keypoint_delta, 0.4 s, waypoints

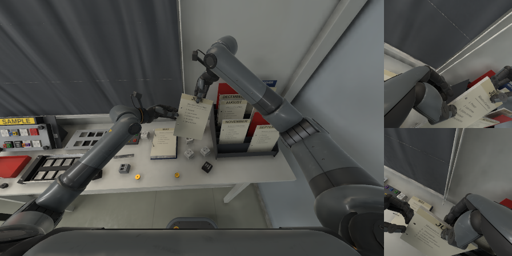R 25 367 472, -27 85 -44, -10 43 90, 0, tips 16 37 123, 24 53 124, 6 54 123, -13 55 120. L -78 417 434, 96 28 4, 17 -44 -88, 17, tips 17 -30 123, 25 -63 125, 6 -64 125, -14 -64 121. Base. Head 0 50. Camera 721, 0 77 64, 100 0 0

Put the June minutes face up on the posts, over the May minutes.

R500500500500499501500499501t505530485i499484493m500491496r500499500 L518503499497507514501494488t500495500i499511500m500509500r500508500 B500500500
